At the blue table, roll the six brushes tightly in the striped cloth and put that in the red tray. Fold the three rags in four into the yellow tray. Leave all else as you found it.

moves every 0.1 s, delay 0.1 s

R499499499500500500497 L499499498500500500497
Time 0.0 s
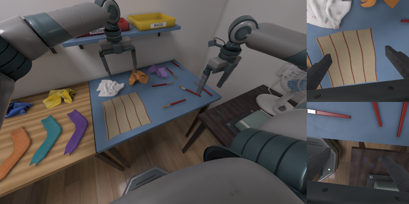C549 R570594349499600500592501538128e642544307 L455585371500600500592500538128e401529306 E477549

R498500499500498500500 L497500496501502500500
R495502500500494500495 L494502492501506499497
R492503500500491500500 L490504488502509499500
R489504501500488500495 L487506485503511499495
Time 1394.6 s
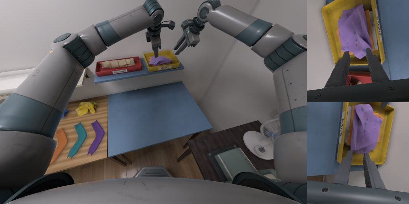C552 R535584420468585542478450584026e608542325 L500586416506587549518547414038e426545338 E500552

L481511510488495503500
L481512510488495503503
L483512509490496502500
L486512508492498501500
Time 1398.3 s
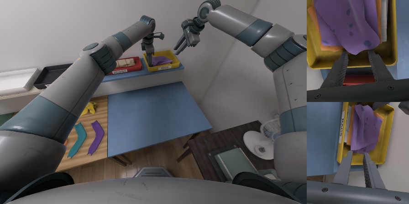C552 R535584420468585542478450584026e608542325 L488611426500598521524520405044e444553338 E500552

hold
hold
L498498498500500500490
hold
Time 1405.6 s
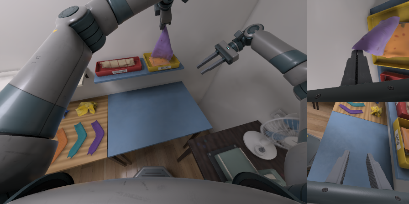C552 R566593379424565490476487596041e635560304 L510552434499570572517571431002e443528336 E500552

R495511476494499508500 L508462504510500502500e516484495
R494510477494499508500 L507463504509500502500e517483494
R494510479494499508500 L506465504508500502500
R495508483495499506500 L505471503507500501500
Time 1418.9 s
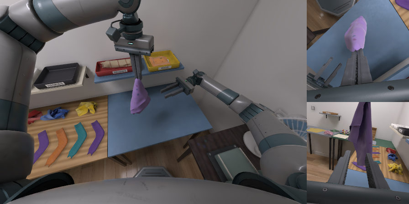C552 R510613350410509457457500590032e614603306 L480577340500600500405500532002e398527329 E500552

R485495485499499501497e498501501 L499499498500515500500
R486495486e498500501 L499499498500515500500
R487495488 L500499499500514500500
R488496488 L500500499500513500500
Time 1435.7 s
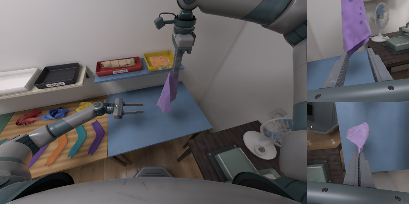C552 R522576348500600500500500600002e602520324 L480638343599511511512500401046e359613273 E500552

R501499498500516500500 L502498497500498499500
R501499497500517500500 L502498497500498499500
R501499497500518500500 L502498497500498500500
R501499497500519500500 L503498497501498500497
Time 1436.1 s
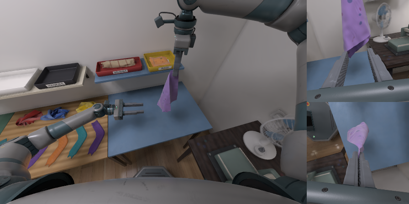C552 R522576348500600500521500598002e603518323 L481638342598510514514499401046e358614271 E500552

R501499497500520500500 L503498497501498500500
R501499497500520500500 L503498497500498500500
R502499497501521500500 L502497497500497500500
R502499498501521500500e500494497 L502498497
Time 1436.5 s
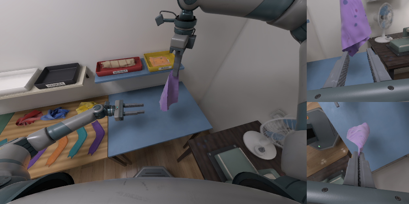C552 R522576347500600499544501590002e603516322 L482638342598510517517500401043e358614270 E500552

R501499497500521500500 L502498496500498500500
R501499497500521500500 L503498497500497500500
R501499497500522500500 L503498497500497500500
R501499497500522500500 L503498497500497500500
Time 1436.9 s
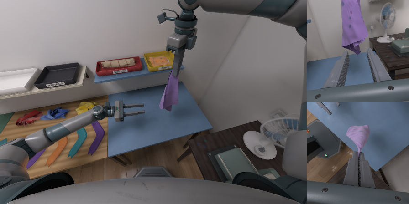C552 R523576347500600500566500575002e603514321 L482637341598510520520500402043e357613269 E500552

R501500497500522500500 L503498497500498500500
R501500497500522500500e499493498 L503498497500497500497
R501499497501523500500 L503498497
R501498497501523500500 L503497497501497500500
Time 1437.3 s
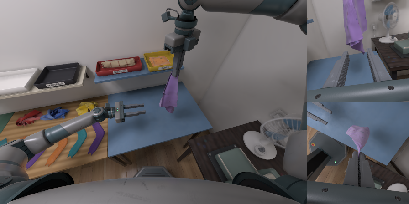C552 R523576346500600499584500554002e603512320 L483636340597510523523500403040e357614268 E500552

R502499497500522500500 L503498497501497500500
R502499497500522500500 L503498498500497500500
R502499498500522500500 L504498498500497500500
R501499497500522500500 L504498498500497500500
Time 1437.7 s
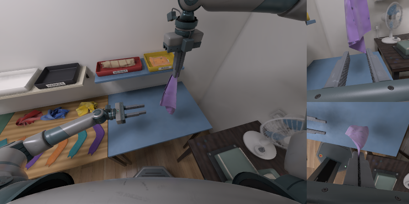C552 R523576346500600500596500528002e603510319 L484636340596510527527500404040e356614266 E500552

R501499497500521500500 L504498498500497499500
R501499497501521500500e499493497 L503498498500497499497
R501499497501521500500 L503497499500497500500
R501499497500521500500 L504497499500497500500
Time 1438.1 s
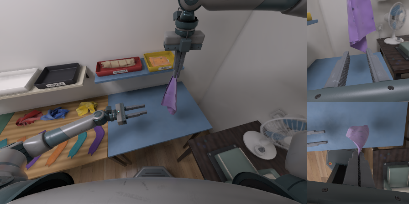C552 R523576345500600500600500501002e603508318 L485636340595509530530500405039e356615265 E500552

R501499497500520500500 L504498500500497500500
R501500498500519500500 L504498500500497500500
R501500497500518500500 L504498500501497500500
R501499497500518500500 L504497500501497500500
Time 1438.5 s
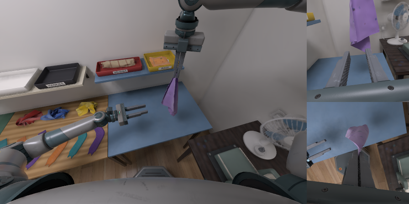C552 R523576345500600500597500475002e603505317 L486635340594509534534499406037e356615266 E500552

R501499497501518500500e499493496 L505498500500497500500
R501499497501518500500 L507498501500496500497
R502499497500518500500 L509498503500496500500
R502499497500519500500 L512497504500496499497
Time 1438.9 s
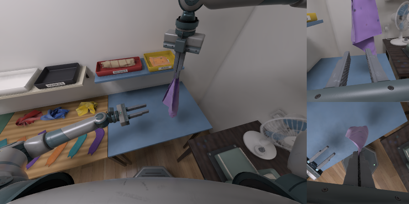C552 R523576344500600500589500454002e602503316 L487634340592509538538500407036e357614267 E500552

R502499498500519500500 L514497506500496499500
R501499497500519500500 L516498506500495500500
R501499497500519500500 L518498506501495500500
R501499497501519500500 L518498506501495500497
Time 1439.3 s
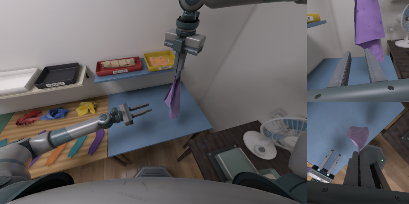C552 R523576344500600499576499435002e602501315 L492634342590508542543499410033e359615271 E500552

R501499497501517500500 L518498506500495500500
R501499497501516500500e498493497 L517497506500495500500
R501499497500515500500 L516497506500496500500
R501499498500513500500 L514498505500497500500e513505511
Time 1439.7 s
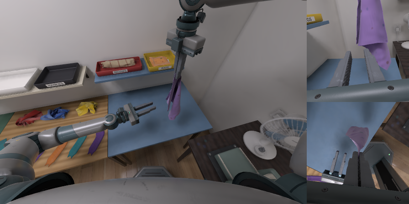C552 R523576343500600500559500419002e602499314 L498633345587508548548500412030e363615278 E500552

R501499498500511500500 L512499504500497500500e511506508
R501499498500508500500 L509499503e509505506
R500499497500505500500 Le505502505
R500499498
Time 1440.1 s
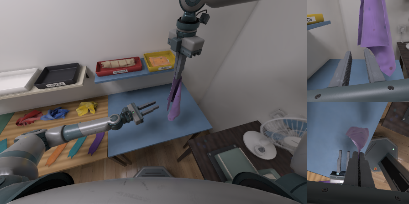C552 R524576343500600500547499412002e601497313 L503633347585508551552500414030e367617281 E500552

hold
hold
hold
hold
hold
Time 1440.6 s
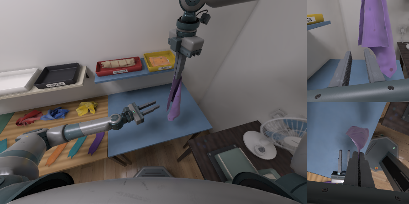C552 R523576343500600499545499411002e601497313 L503633347585508552552500414030e367617282 E500552

hold
hold
hold
hold
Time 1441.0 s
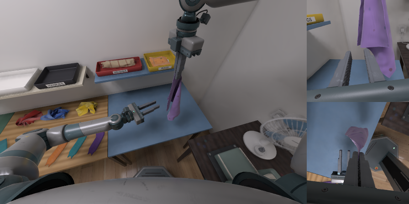C552 R523576343500600499545499411002e601497313 L503633347585508552552500414030e367617282 E500552

hold
hold
hold
hold
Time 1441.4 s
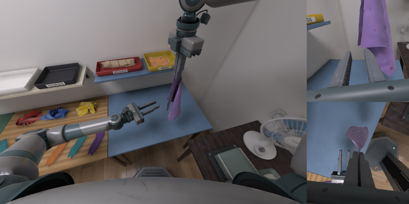C552 R523576343500600499545499411002e601497313 L503633347585508552552500414030e367617282 E500552

hold
hold
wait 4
L507498504501500500496
L514497510501500500494
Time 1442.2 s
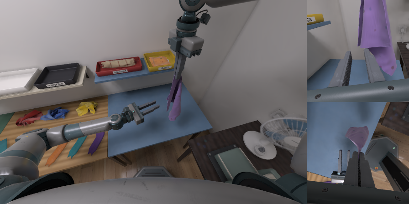C552 R523576343500600499545499411002e601497313 L503633347585508552552500414030e367617282 E500552

L521496516
L524497518
L523497518
L521497515
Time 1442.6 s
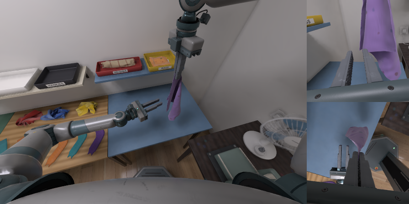C552 R523576343500600499545499411002e601497313 L509632352585507552552500414024e373617288 E500552

L517498511
L513499507
L510499505
L509499505
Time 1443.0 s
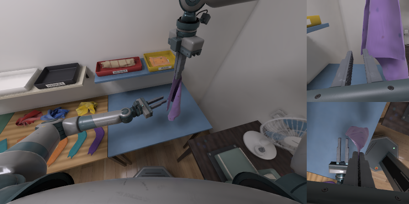C552 R523576343500600499545499411002e601497312 L516632357585507551552500414024e379617295 E500552

L510500504
L510500504
L510500504
L511500504
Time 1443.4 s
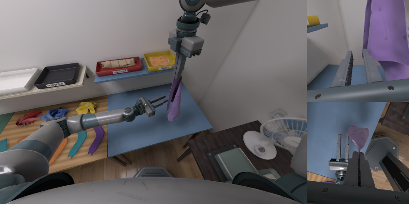C552 R523576343500600499545499411002e601497312 L519632359585507552552500414024e382617297 E500552

L510499503
L508499502
L504499501500499500500
hold
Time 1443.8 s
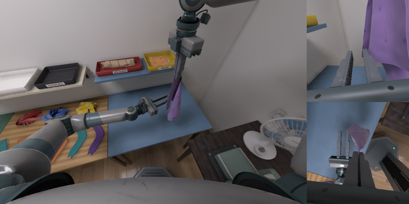C552 R523576343500600499545499411002e601497312 L523632361585507552552500414024e385617300 E500552

hold
hold
hold
hold
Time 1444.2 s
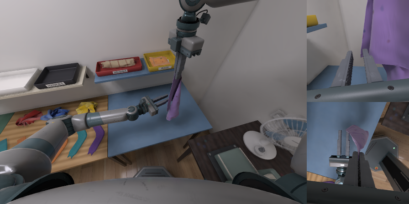C552 R523576342500600499545499411002e601497312 L523632361585507552552500415024e386617300 E500552

L499499499
hold
hold
L500499499
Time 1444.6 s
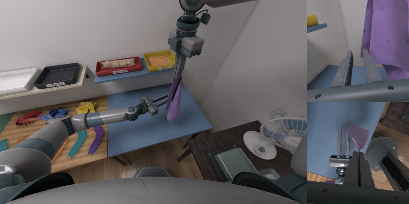C552 R523576343500600499545499411002e601497312 L523632361585507552552500415024e386617300 E500552

hold
hold
hold
hold
hold
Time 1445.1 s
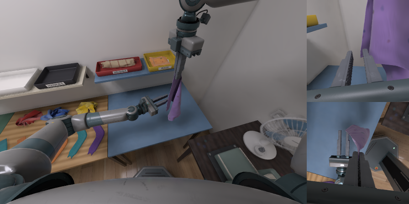C552 R523576343500600499545499411002e601497312 L523632361585507552552500415024e386617300 E500552

hold
hold
hold
hold
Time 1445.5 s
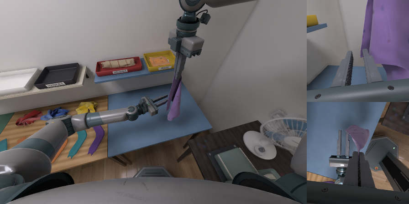C552 R523576343500600499545499411002e601497312 L523632361585507552552500415024e386617300 E500552

L500499497
L499500495
L498500493
L498500492
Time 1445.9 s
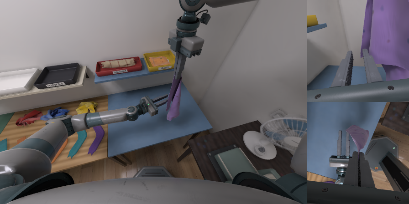C552 R523576342500600499545499411002e601497312 L523632361585507552552500415024e385617300 E500552

L499499493
L499499494
L499499496
hold
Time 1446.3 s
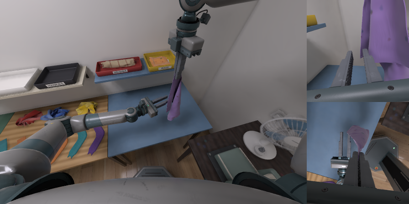C552 R523576343500600499545499411002e601497313 L523633359585507552552500415024e385618299 E500552

hold
hold
hold
hold
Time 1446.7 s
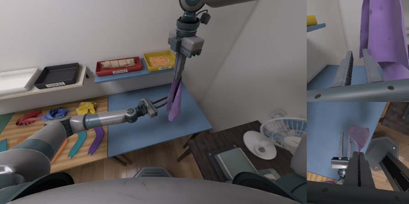C552 R523576343500600499545499411002e601497312 L522633358585507552552500415024e384618298 E500552

hold
hold
L500499499500501500500
L501500499500505500500
L502499500500510500500
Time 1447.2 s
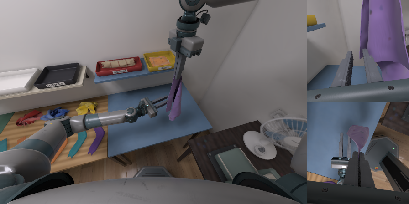C552 R523576343500600499545499411002e601497313 L522633358585507552552500415024e384618298 E500552

L502499500500515500500
L502499500500518500500
L502500499500518500500
L502500499500518500500
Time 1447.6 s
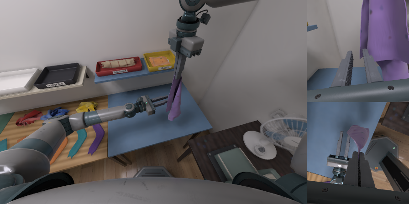C552 R523576343500600499545499411002e601497312 L523633359592507538538500407024e384616299 E500552

L503500499500518500500
L503499499500518500500
L504498499500519500500
L503498499500520500500e525502515
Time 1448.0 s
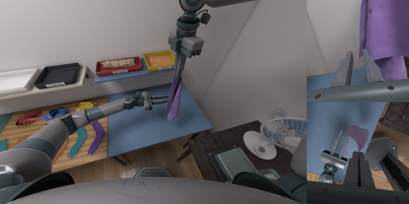C552 R523576342500600499545499411002e601497312 L524633359598507516516500401024e387617301 E500552

L503498499500518500500
L504499499500514500500e525503512
L505499499500509500500
L507499498
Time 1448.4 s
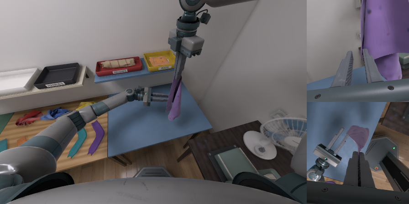C552 R523576342500600499545499411002e601497312 L525633359600507494494500400024e395617306 E500552

L507499499
L507499499
hold
hold
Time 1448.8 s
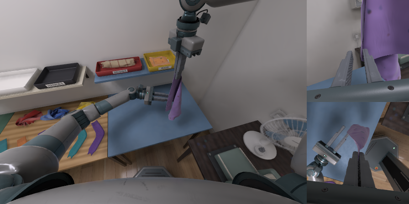C552 R523576342500600499545499411002e601497312 L528633359599507490490500401024e399618308 E500552

hold
hold
hold
hold
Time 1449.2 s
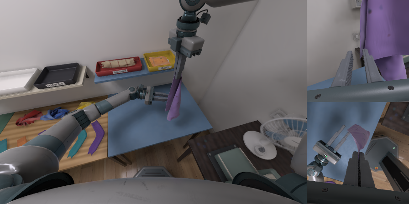C552 R523576342500600499545499411002e601497312 L528633359599507490490500401024e399618308 E500552

hold
hold
hold
hold
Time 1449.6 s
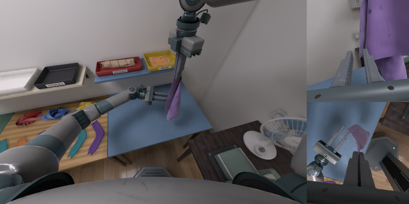C552 R523576342500600499545499411002e601497312 L528633359599507490490500401024e399618308 E500552

hold
L500499502
L500499505
L500499508
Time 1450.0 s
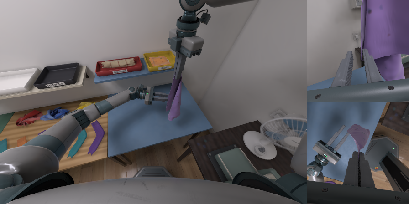C552 R523576342500600499545499411002e601497312 L528633359599507490490500401024e399618308 E500552

L499500507
L500500504
L500499501
hold
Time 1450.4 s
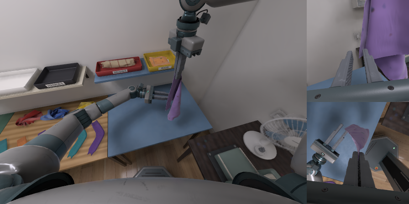C552 R523576342500600499545499411002e601497312 L528633362599507490490500401024e401618309 E500552

hold
hold
hold
hold
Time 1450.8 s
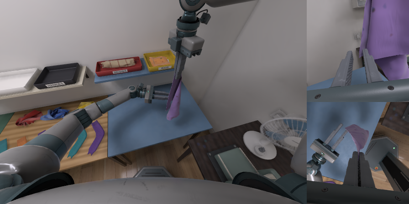C552 R523576342500600499545499411002e601497312 L528633362599507490490500401024e401617309 E500552

hold
hold
L500499498500500500497
L500499497500500500494
L500499496
